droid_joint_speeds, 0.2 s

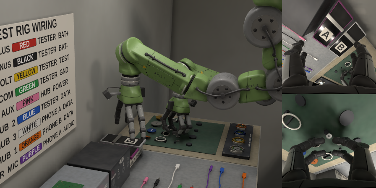R joints -34 -1 39 71 140 129 2, 443 80 823, 3 14 -99, -98 22 0, 16, tips 18 -16 131, 18 16 131, -18 16 130, -18 -16 131. L joints 24 -25 87 53 116 153 -117, 434 357 932, 1 0 -100, 88 -48 1, 126, tips 18 74 147, 18 -74 147, -18 -74 147, -18 74 147. Torso joints 700. Base. Camera -363 1279 1412, 61 -74 -29, -77 -64 2

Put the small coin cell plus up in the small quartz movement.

[0.00, 0.03, -0.13, -0.01, 0.11, -0.18, 0.10, 0.87, 0.000, 0.000, 0.000, 0.000, 0.000, 0.000, 0.000, 0.000, 0.000, 0.000, 0.000, 0.000, 0.00, 0.00, 0.00, 0.00, 0.00, 0.00, 0.00, 0.00, 0.000, 0.000, 0.000, 0.000, 0.000, 0.000, 0.000, 0.000, 0.000, 0.000, 0.000, 0.000, 0.000, 0.000, 0.000, 0.00]
